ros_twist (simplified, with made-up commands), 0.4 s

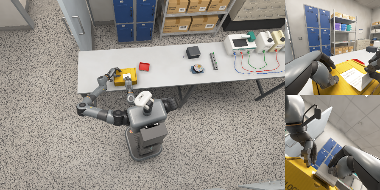R 493 44 1041, 85 -17 -50, 49 -8 87, 0, tips 16 40 124, 24 54 125, 6 53 124, -13 41 59. L 587 96 1007, -2 -69 -72, -88 35 -32, 23, tips 19 -29 123, 25 -68 124, 6 -68 124, -13 -40 67. Base. Camera -316 196 2639, 35 -14 -93, -30 -95 3

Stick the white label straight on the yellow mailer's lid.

right_twist: {linear: {x: 0.025, y: -0.005, z: 0.037}, angular: {x: 0.00, y: 0.00, z: 0.00}}
right_gripper: {position: 0.000}
right_thumb: {thumb_x: -0.003, thumb_y: -0.022, thumb_z: 0.009}
right_index: {index_x: 0.002, index_y: 0.010, index_z: 0.005}
right_middle: {middle_x: 0.000, middle_y: 0.010, middle_z: 0.005}
right_ring: {ring_x: 0.000, ring_y: 0.001, ring_z: 0.004}
left_twist: {linear: {x: 0.000, y: 0.000, z: 0.000}, angular: {x: 0.00, y: 0.00, z: 0.00}}
left_gripper: {position: 0.031}
left_thumb: {thumb_x: -0.004, thumb_y: 0.007, thumb_z: 0.000}
left_index: {index_x: 0.000, index_y: 0.000, index_z: 0.000}
left_middle: {middle_x: 0.000, middle_y: 0.000, middle_z: 0.000}
left_ring: {ring_x: 0.000, ring_y: 0.000, ring_z: 0.000}
cmd_vel: {linear: {x: 0.000, y: 0.000}, angular: {z: 0.000}}
